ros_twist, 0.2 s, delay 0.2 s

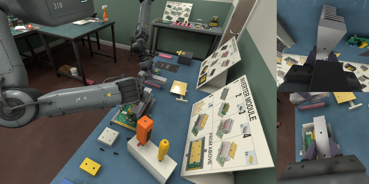R 402 13 91, 0 61 -79, 100 0 0, 40. L 370 268 69, 53 -3 -85, 5 100 0, 40. Base. Camera 579 -473 584, -29 70 -65, 91 41 4

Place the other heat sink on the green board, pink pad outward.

right_twist: {linear: {x: 0.000, y: 0.000, z: 0.000}, angular: {x: 0.00, y: 0.00, z: 0.00}}
right_gripper: {position: 0.053}
left_twist: {linear: {x: 0.000, y: 0.000, z: 0.000}, angular: {x: 0.00, y: 0.00, z: 0.00}}
left_gripper: {position: 0.000}
cmd_vel: {linear: {x: 0.000, y: 0.000}, angular: {z: 0.00}}
